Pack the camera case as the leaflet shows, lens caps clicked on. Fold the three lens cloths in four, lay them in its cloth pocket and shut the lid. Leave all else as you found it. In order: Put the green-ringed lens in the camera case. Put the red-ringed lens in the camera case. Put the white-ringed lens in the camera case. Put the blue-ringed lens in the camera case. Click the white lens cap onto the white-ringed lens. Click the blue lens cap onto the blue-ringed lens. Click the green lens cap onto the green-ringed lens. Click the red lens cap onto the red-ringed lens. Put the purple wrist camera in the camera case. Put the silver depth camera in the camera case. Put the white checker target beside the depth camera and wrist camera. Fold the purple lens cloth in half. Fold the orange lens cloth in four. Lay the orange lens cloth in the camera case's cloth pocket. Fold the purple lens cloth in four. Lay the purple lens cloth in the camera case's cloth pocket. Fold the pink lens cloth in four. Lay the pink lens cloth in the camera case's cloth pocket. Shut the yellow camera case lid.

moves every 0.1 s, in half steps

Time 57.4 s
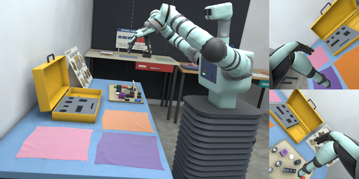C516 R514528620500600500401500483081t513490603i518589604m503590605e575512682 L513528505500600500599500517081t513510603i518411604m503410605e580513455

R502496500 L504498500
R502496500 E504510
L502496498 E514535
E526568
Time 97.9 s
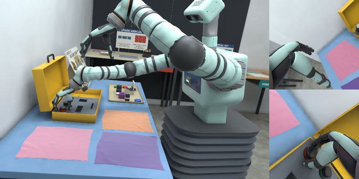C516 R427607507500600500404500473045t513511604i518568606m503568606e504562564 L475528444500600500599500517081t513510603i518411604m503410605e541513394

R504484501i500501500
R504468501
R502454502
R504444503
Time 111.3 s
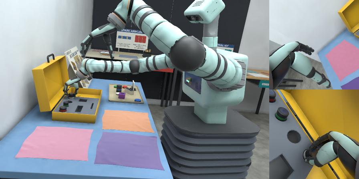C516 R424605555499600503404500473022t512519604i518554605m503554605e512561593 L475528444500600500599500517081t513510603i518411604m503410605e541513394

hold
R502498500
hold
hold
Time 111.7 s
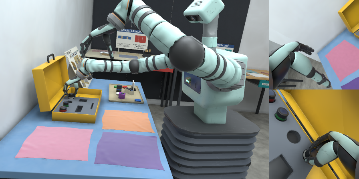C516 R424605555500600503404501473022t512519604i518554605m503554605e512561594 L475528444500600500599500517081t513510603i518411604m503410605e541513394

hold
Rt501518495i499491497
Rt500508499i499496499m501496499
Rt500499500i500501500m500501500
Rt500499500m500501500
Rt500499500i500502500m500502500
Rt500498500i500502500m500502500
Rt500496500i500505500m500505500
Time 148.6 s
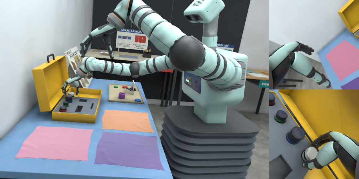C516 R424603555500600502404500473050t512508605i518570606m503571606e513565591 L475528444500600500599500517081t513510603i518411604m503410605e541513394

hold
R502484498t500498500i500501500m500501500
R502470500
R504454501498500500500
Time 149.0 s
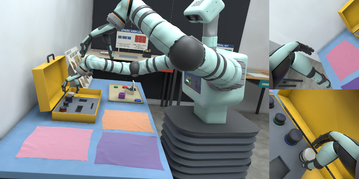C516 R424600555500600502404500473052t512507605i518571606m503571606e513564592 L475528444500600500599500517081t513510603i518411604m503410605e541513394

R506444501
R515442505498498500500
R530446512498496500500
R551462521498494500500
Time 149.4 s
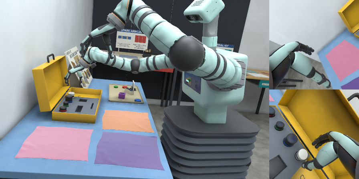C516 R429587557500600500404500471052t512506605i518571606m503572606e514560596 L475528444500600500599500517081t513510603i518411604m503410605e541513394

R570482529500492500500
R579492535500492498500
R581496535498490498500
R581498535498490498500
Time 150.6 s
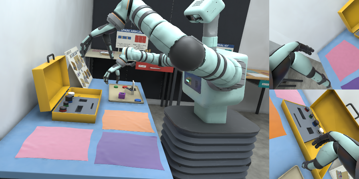C516 R479586579500600500412500452052t512506605i518571606m503572606e559552633 L475528444500600500599500517081t513510603i518411604m503410605e541513394

R583498533500492498500e582504517
R583498535500490498500
R581498535500490498500
R581498535500490498500
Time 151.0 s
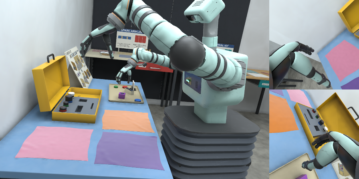C516 R499586587500600500416500445052t512506605i518571606m503572606e579555635 L475528444500600500599500517081t513510603i518411604m503410605e541513394

R583498535500490498500
R583498533500490498500
R577502532500492498500e583518481
R566516528500492498500e572526474
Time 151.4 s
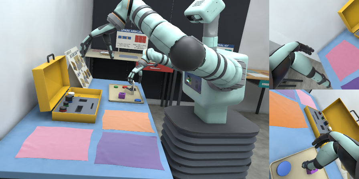C516 R515586594499600500420499440052t512506605i518571606m503572606e599560632 L475528444500600500599500517081t513510603i518411604m503410605e541513394

R551532521500494498500
R532550512
R517566507
R508564503
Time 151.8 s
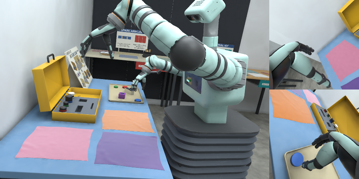C516 R522600597500600500422500438052t512506605i518571606m503572606e609567625 L475528444500600500599500517081t513510603i518411604m503410605e541513394

R504556501
R502542498e504532480
R502528498e501526484
R502512498
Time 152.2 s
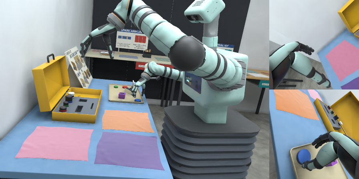C516 R522609597501600500421500438052t512506605i518571606m503572606e611574620 L475528444500600500599500517081t513510603i518411604m503410605e541513394

hold
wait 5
R502498498
R502502498
R502506498
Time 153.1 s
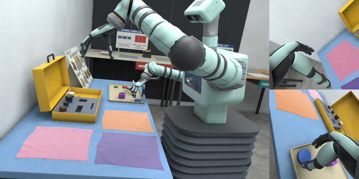C516 R522609597501600500421500438052t512506605i518571606m503572606e611575620 L475528444500600500599500517081t513510603i518411604m503410605e541513394

R502508498500498500500
R502508500
R500508500
R500508500
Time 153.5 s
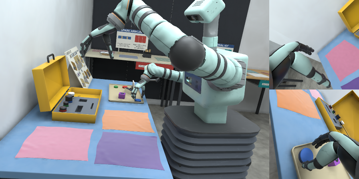C516 R522612597501600500422500437052t512506605i518571606m503572606e611576619 L475528444500600500599500517081t513510603i518411604m503410605e541513394

R502506500
R502506498
R502508498
R502508500502500502500
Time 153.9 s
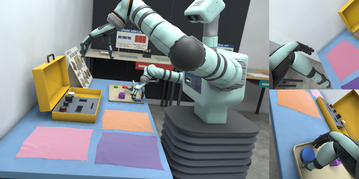C516 R522614597501600500422500437052t512506605i518571606m503572606e611577618 L475528444500600500599500517081t513510603i518411604m503410605e541513394

R502508500
R502506498500500500500
R502504498
R502502500
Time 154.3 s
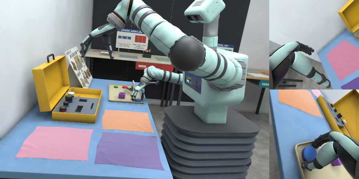C516 R522616597500600500422500437052t512506605i518571606m503572606e611579617 L475528444500600500599500517081t513510603i518411604m503410605e541513394

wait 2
Rt500501500m500499500
Rt500505500i500496500m500495500
hold
Rt500505500i500496500m500495500
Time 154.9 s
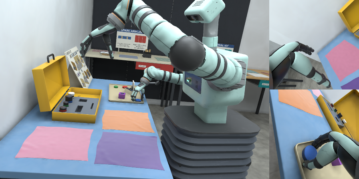C516 R522616597500600500422500437046t512510605i518568606m503568606e611579617 L475528444500600500599500517081t513510603i518411604m503410605e541513394

Rt500504500i500495500m500494500
Rt500504500i500495500m500494500
Rt500499500i500495500m500499500
Rt500505499i500497499m500498499
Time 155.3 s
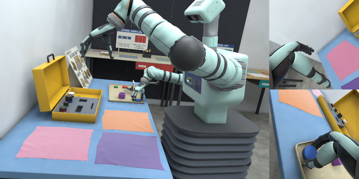C516 R522616597500600500422500437041t512511605i518564606m503564606e611579617 L475528444500600500599500517081t513510603i518411604m503410605e541513394

Rt501514498i500493498m500496498
Rt501519497i500491498m500494498
Rt501515498i500492499m500495499
Rt501515498i500491499m500494499
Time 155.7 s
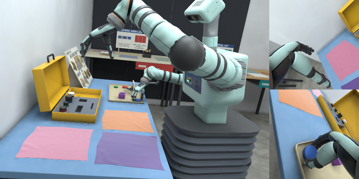C516 R522616597500600500422500437038t513513604i518564605m503564605e611579617 L475528444500600500599500517081t513510603i518411604m503410605e541513394

hold
hold
R502484498
R502470498
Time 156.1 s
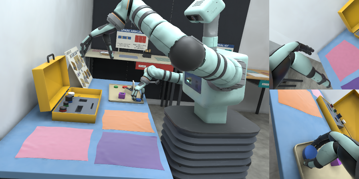C516 R522614597500600500422500437038t513513604i518563605m503564605e611578618 L475528444500600500599500517081t513510603i518411604m503410605e541513394

R502456500e495482515
R502444500
R502430500t501516497i499490498
R500420498t501518497i499489498m501493499
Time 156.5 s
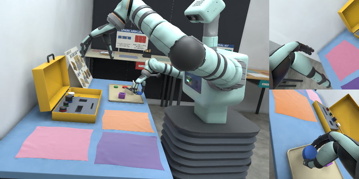C516 R522601597500600500422500437038t513513604i518563605m503564605e610571623 L475528444500600500599500517081t513510603i518411604m503410605e541513394

R495424493t502521496i499488497m501492498
R486434489i499487498
R469450480500504500500e452474528
R454468471500508502500
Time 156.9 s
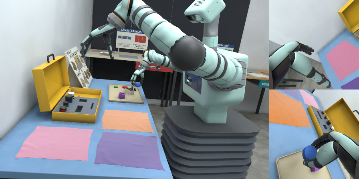C516 R517589594500600501421501439038t513513604i517563606m503563605e603562630 L475528444500600500599500517081t513510603i518411604m503410605e541513394

R442482463500508502500t501515497i500491498m500494498
R435492458500508500500t501517497i500490498
R431496455500508500500t501519496i500489497m500493498
R431496455498508502500t501522495i500487497e409484508
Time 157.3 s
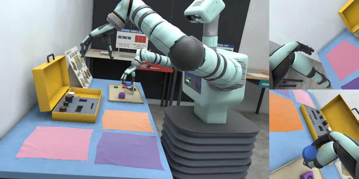C516 R502588585501600501417501444038t513513604i518563605m503563605e584556635 L474528444500600500599500517081t513510603i518411604m503410605e541513394

R431496455499510504500e409488500
R431496455500510502500m501492498e409484496
R431496455500508502500e407486487
R429496455500508502500e408496479
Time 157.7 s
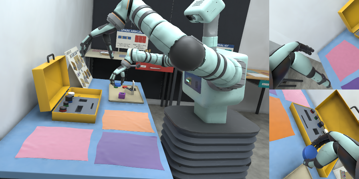C516 R486588575501600501413501450038t512513604i518563605m504563605e564552634 L475528444500600500599500517081t513510603i518411604m503410605e541513394

R429496455498508502500e412510472
R431496455499508504500e417522465
R431496453499510504500e420530457
R431496453500508502500e421532451
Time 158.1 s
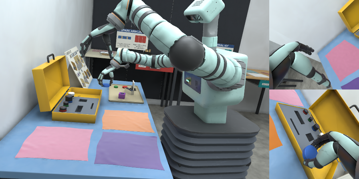C516 R471587567501600501410501456038t512513604i519563605m504563605e545555627 L474528444500600500599500517081t513510603i518411604m503410605e541513394

R431496453500508502500e425530446
R429496453500508502500e430528440
R430496451500508502500t503521496m500492498
R432498451500508502500
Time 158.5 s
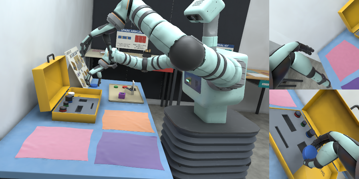C516 R453587556501600500407501462038t513513604i519563605m504563605e529560615 L475528444500600500599500517081t513510603i518411604m503410605e541513394

R431498453500508502500
R429498453499508504500
R429498453499508504500
R431498453502508502500
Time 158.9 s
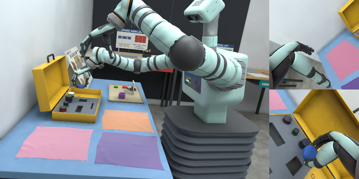C516 R437587546501600500405501468038t513513604i518563605m504563605e517561600 L475528444500600500599500517081t513510603i518411604m503410605e541513394

R435500454502508502500
R443506457500508502500
R463520471500506502500
R482534487
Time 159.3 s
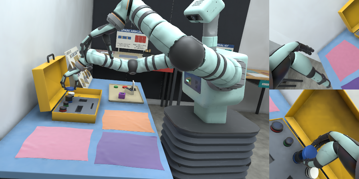C516 R425591539501600500404501473038t514513604i518563605m504563605e509560586 L474528444500600500599500517081t513510603i518411604m503410605e541513394

R495534495
R502528498t501518497i499490498m500494499
R504514499t501515498i499492499m500495499
hold
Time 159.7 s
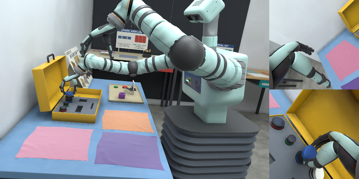C516 R425596539500600500404500473038t513512605i518563605m504563605e509563585 L475528444500600500599500517081t513510603i518411604m503410605e541513394

R502498498
Ri499491498
hold
hold
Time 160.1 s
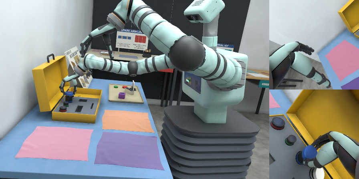C516 R425596539500600500404500473038t513512605i518563605m503563605e509563585 L475528444500600500599500517081t513510603i518411604m503410605e541513394

R502498500
R502502502
R502502502
R502502500502500500500
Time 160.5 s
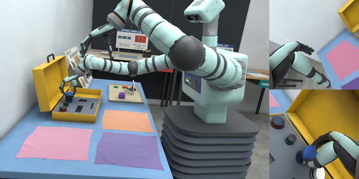C516 R425597539500600500404500473038t513512605i518563605m503563605e510563585 L475528444500600500599500517081t513510603i518411604m503410605e541513394

R502502500t500515497
R502502502
R504504501
R504504501
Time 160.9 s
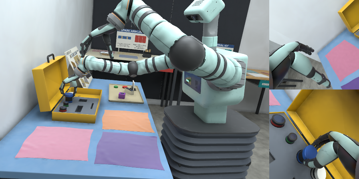C516 R425599539500600501404500473038t513512604i518563605m503563605e510564584 L475528444500600500599500517081t513510603i518411604m503410605e541513394

R502502500
R502502500
R502502498
R502504498
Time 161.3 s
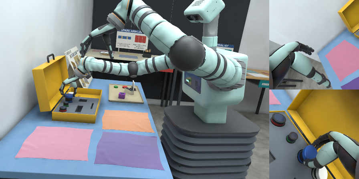C516 R425600539500600501404500473038t513512604i518563605m503563605e510564584 L475528444500600500599500517081t513510603i518411604m503410605e541513394

R502504500
R502502500
R504504501t500517497
R504506501t500519496i500490498m500493498
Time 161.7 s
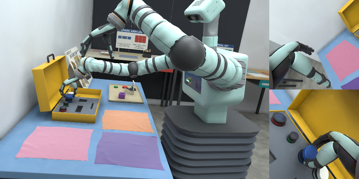C516 R425601539500600501404500473038t512513604i518563605m503564605e510565584 L475528444500600500599500517081t513510603i518411604m503410605e541513394

Rt501520496i500488498
R502498500500500500500t502521496i500487498m501492498
hold
hold
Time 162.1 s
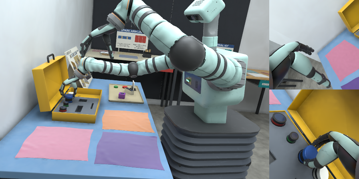C516 R425601539500600501404500473038t512513604i518563605m504563605e510565584 L475528444500600500599500517081t513510603i518411604m503410605e541513394

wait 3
Rt502525494i499485496m500491498
R502504502t503532491i499481495m500489497
R502506502t504533490i499480494m500488497
R504508503t504534489i498479494m500487496
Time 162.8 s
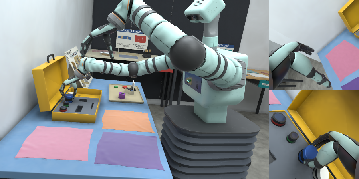C516 R425601539499600500404500473037t512513604i519562605m504563605e510565584 L475528444500600500599500517081t513510603i518411604m503410605e541513394

R504510503i498479494
R502510502
R502512502
hold
R502512502
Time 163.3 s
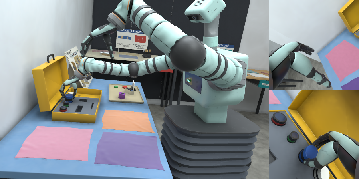C516 R425601539499600500404499473037t512513604i517562605m503563605e510565584 L475528444500600500599500517081t513510603i518411604m503410605e541513394

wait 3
R502514502
hold
hold
R501512504
hold
hold
R502502502t502526493i500484496m500491498
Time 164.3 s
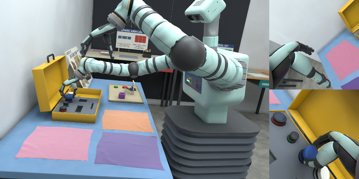C516 R425601539499600500404499473037t513513604i517562605m503563605e510565584 L475528444500600500599500517081t513510603i518411604m503410605e541513394

R502504502t501509499i500495499m500497500
R502504502t500499500i500501500m500501500
R504500503t500499500
Rt500499500i500502500m500502500
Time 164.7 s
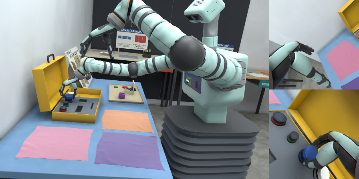C516 R425601539500600501404500473041t513511604i517564605m503564605e510565584 L475528444500600500599500517081t513510603i518411604m503410605e541513394

R504498503t500499500i500502500m500502500
Rt500495500i500506500m500506500
Rt500492500i500509500m500509500
Rt500495500i500507500m500507500
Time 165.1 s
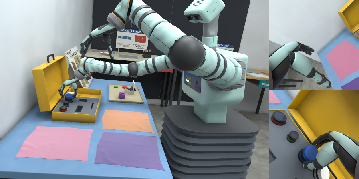C516 R425601539500600501404500473054t513505604i518572605m503572605e510565584 L475528444500600500599500517081t513510603i518411604m503410605e541513394

Rt500498500
hold
Rt500501500
R502494500t500504500i500497500m501497500
R502484500t500509500i500495500
